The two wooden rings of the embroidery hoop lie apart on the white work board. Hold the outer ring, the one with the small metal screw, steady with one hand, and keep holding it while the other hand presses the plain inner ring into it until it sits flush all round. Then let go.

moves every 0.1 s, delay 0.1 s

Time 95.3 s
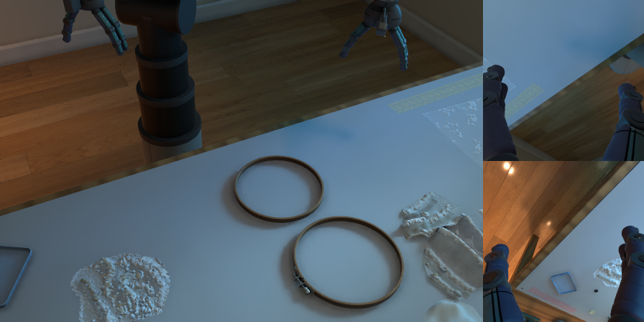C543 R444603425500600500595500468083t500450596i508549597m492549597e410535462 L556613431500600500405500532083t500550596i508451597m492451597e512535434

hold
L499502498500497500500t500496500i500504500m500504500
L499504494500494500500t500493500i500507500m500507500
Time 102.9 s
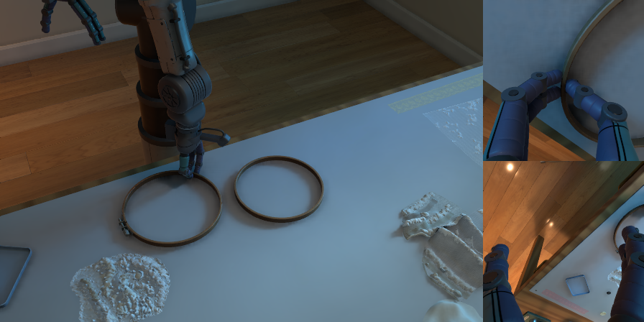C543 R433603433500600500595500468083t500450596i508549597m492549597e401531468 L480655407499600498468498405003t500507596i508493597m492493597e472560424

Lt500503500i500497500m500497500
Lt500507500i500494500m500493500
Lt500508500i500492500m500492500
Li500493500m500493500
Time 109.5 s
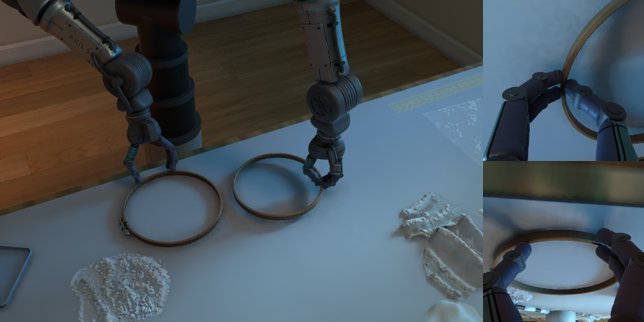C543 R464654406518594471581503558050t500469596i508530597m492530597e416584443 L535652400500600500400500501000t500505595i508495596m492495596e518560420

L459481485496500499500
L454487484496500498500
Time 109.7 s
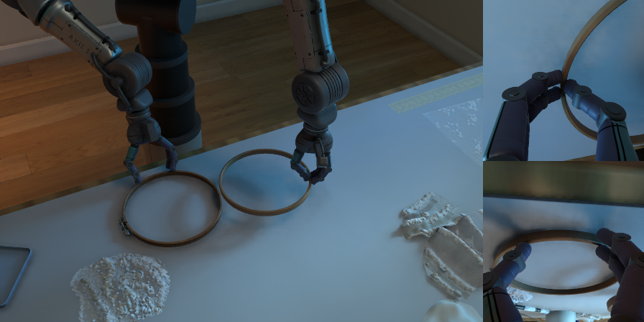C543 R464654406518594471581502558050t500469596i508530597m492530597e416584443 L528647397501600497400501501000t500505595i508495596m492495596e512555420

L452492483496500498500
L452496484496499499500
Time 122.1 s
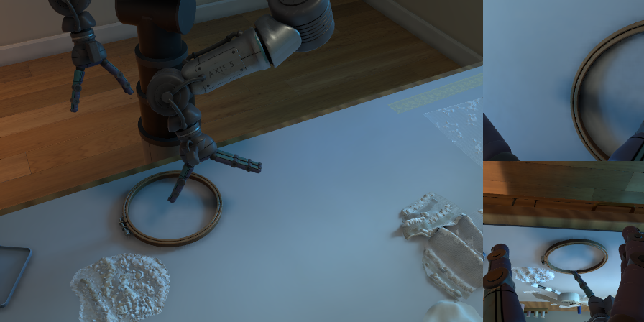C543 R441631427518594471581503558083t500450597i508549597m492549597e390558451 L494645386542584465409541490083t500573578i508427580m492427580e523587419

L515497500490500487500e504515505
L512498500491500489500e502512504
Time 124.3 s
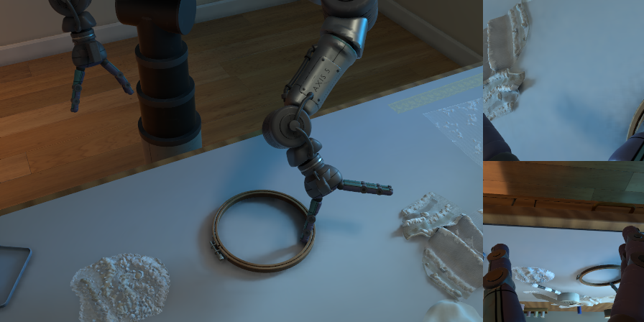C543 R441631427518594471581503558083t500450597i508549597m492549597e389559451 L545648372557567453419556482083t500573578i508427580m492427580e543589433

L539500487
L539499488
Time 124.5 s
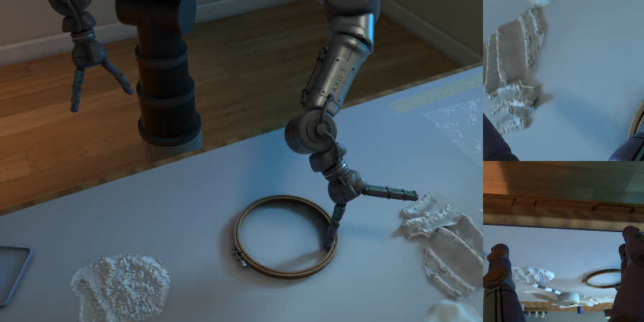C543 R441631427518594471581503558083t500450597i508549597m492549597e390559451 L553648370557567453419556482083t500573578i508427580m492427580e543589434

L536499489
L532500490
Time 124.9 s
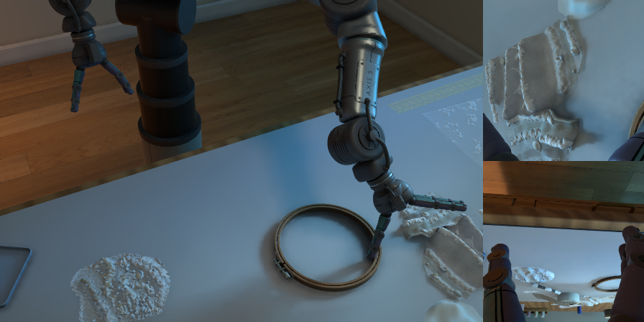C543 R441631427518594471581503558083t500450597i508549597m492549597e390559451 L568648365557567453419556482083t500573578i508427580m492427580e542590433

L504497499
L497493502
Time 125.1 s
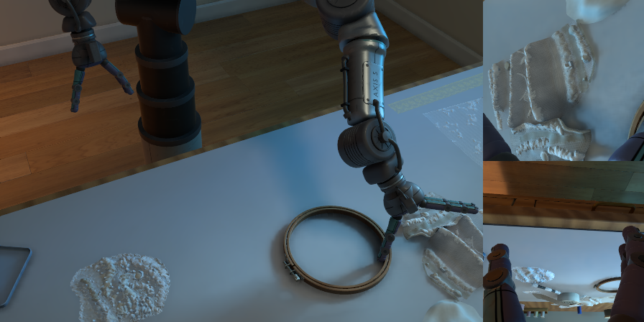C543 R441631427518594471581503558083t500450597i508549597m492549597e390559451 L570648364557567453419556482083t500573578i508427580m492427580e541591432

L494486503
L494481503
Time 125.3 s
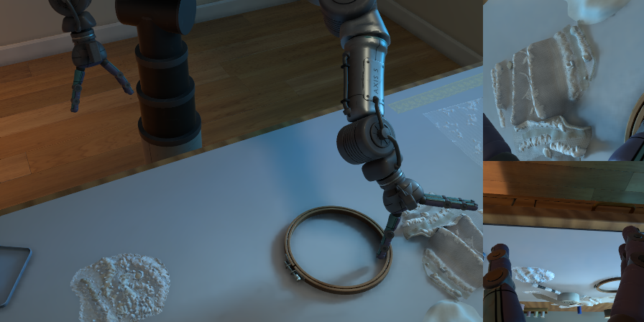C543 R441631427518594471581503558083t500450597i508549597m492549597e390559451 L569646365557567453419556482083t500573578i508427580m492427580e542590432

L495480505
L495480509
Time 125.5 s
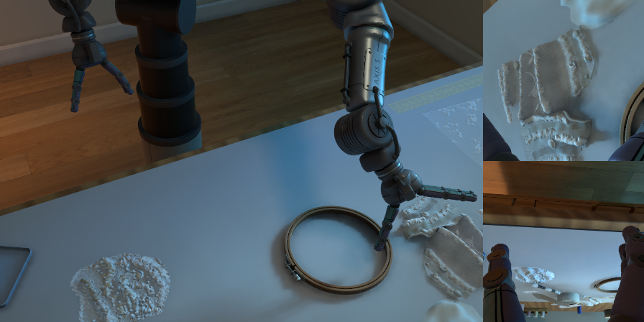C543 R441631427518594471581503558083t500450597i508549597m492549597e390559451 L568642365557567453419556482083t500573578i508427580m492427580e544587434

L489478518
L484475526
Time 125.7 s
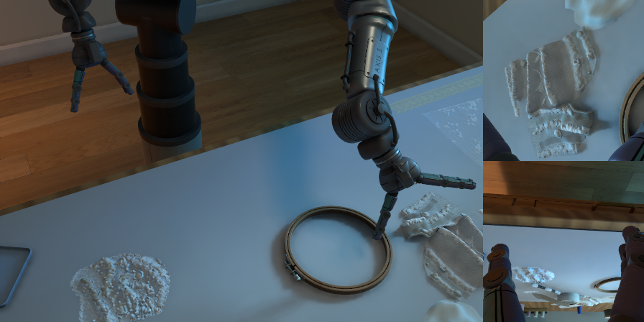C543 R441631427518594471581503558083t500450597i508549597m492549597e390559451 L567638368557567453419556482083t500573578i508427580m492427580e547585437

L482476530
L482479528
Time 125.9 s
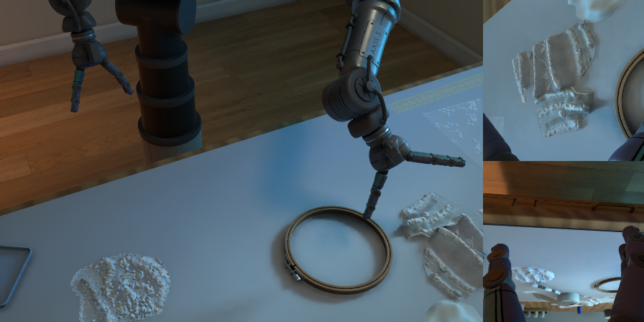C543 R441631427518594471581503558083t500450597i508549597m492549597e390559451 L563632374557567453419556482083t500573578i508427580m492427580e551583442

L486484521
L491490514
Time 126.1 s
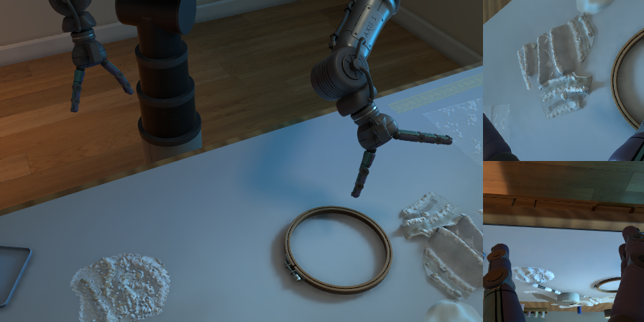C543 R441631427518594471581503558083t500450597i508549597m492549597e390559451 L559628379557567453419556482083t500573578i508427580m492427580e554581448

L496495507
hold
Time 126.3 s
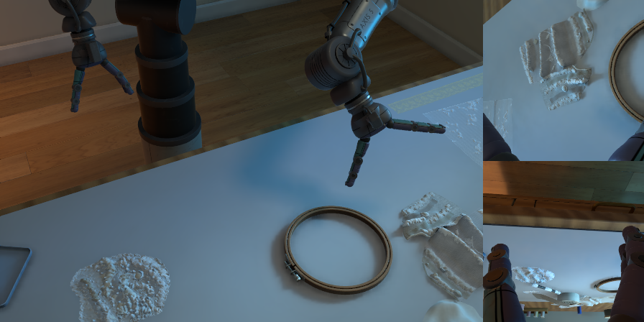C543 R441631427518594471581503558083t500450597i508549597m492549597e390559451 L558626382557567453419556482083t500573578i508427580m492427580e555581450

hold
hold
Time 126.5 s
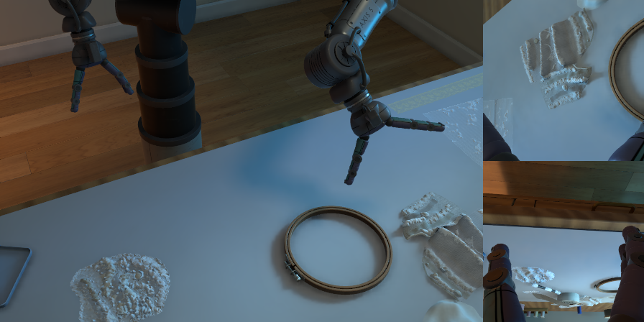C543 R441631427518594471581503558083t500450597i508549597m492549597e390559451 L558626382557567453419556482083t500573578i508427580m492427580e555581451

hold
hold
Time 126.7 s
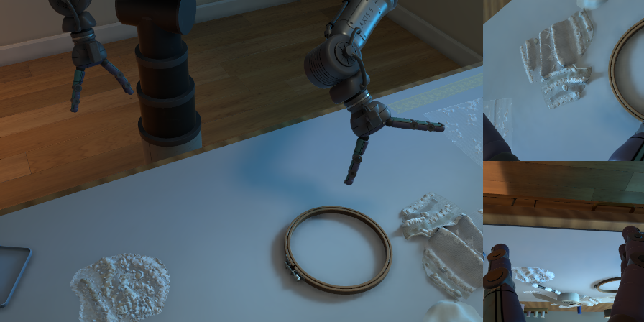C543 R441631427518594471581503558083t500450597i508549597m492549597e390559451 L558626382557567453419556482083t500573578i508427580m492427580e555581451

hold
hold
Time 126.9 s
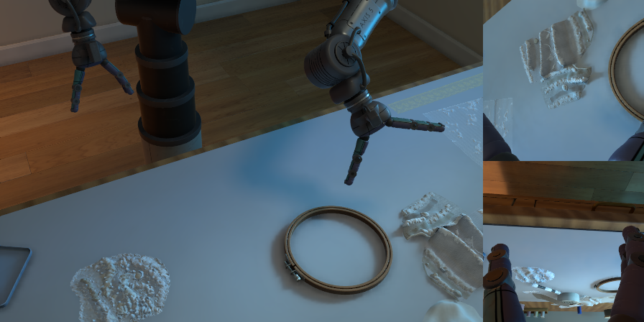C543 R441631427518594471581503558083t500450597i508549597m492549597e390559451 L558626382557567453419556482083t500573578i508427580m492427580e555581451

hold
hold
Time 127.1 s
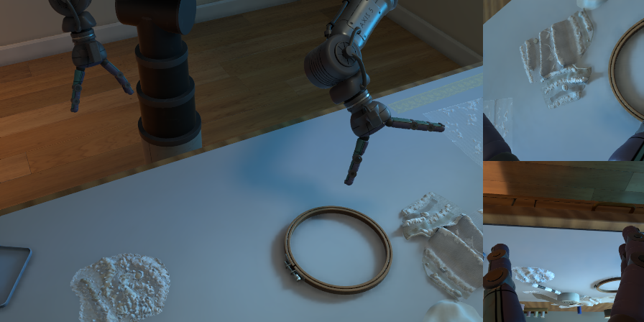C543 R441631427518594471581503558083t500450597i508549597m492549597e390559451 L558626382557567453419556482083t500573578i508427580m492427580e555581451

done
